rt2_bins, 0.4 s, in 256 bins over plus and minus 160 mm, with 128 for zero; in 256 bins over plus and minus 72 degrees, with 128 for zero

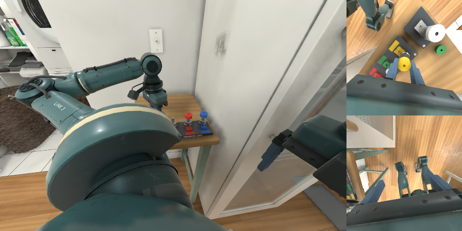R 283 56 167, 0 0 -100, 0 -100 0, 110. L 170 464 86, 0 0 -100, -20 98 0, 30. Base. Head 65 36. Camera 67 79 379, 34 73 -59, 90 -43 0

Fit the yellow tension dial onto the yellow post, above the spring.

0 128 128 128 128 128 128 0 128 128 128 128 128 126 158 128 128 128 128 128
